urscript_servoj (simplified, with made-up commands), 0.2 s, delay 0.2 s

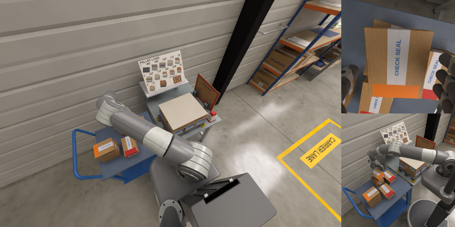R joints -42 75 -34 61 24 64 66, 694 294 192, 0 0 -100, 21 -98 0, 134, tips 0 -80 176, 30 77 179, 0 78 178, -30 78 178. Torso joints 922. Base. Camera 5 127 1079, 51 -24 -82, -42 -91 0
servoj([-0.7284, 1.3140, -0.5893, 1.0682, 0.4236, 1.1093, 1.1459])
rq_move(30)
set_thumb([0.000, -0.080, 0.176])
set_index([0.030, 0.077, 0.179])
set_middle([0.000, 0.078, 0.178])
set_ring([-0.030, 0.078, 0.178])
set_torso([0.922])
set_base([0.000, 0.000, 0.0000])

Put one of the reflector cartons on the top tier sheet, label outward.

servoj([-0.7083, 1.3938, -0.5690, 1.0112, 0.4483, 1.0652, 1.1680])
rq_move(33)
set_thumb([0.000, -0.078, 0.176])
set_index([0.030, 0.077, 0.178])
set_middle([0.000, 0.076, 0.178])
set_ring([-0.030, 0.075, 0.178])
set_base([0.000, 0.000, -0.0002])
